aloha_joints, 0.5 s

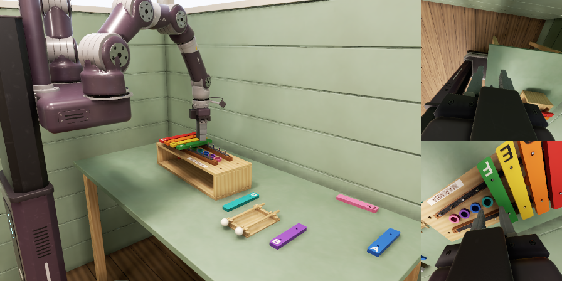R joints -17 45 36 67 1 31 -142, 487 -54 929, 0 1 -100, 37 93 1, 33. L joints 72 15 32 122 -1 11 14, 141 445 1015, 0 0 -100, 100 -6 0, 37. Torso joints 842. Base. Camera -286 -1030 1298, 62 73 -30, 76 -65 0
[1.264, 0.268, 0.564, 2.124, -0.010, 0.184, 0.252, 0.40, -0.300, 0.791, 0.636, 1.165, 0.018, 0.545, -2.480, 0.35, 0.842, 0.000, 0.000, 0.000]

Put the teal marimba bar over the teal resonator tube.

[1.265, 0.269, 0.564, 2.123, -0.009, 0.185, 0.250, 0.40, -0.126, 0.820, 0.620, 1.143, 0.008, 0.554, -1.910, 0.53, 0.842, 0.000, 0.000, 0.000]
